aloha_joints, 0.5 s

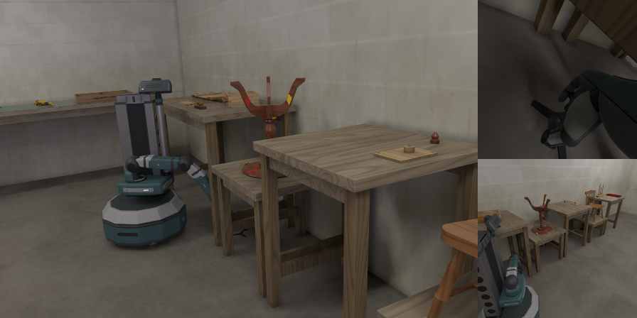R joints -94 85 65 -9 18, -17 670 17, -19 3 -98, 17 99 0, 21, tips 16 22 107, 16 73 108, 7 44 74. Torso joints 34. Base. Camera 2305 1121 1154, -95 -18 -26, -17 98 -6
[-1.648, 1.491, 1.129, -0.151, 0.314, 0.22, 0.016, 0.022, 0.107, 0.016, 0.073, 0.108, 0.007, 0.044, 0.074, 0.034, 0.000, 0.000, 0.000]

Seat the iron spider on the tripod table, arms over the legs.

[-1.642, 1.509, 1.105, -0.138, 0.295, 0.25, 0.016, 0.020, 0.107, 0.016, 0.074, 0.108, 0.007, 0.044, 0.074, 0.034, 0.000, 0.000, 0.000]
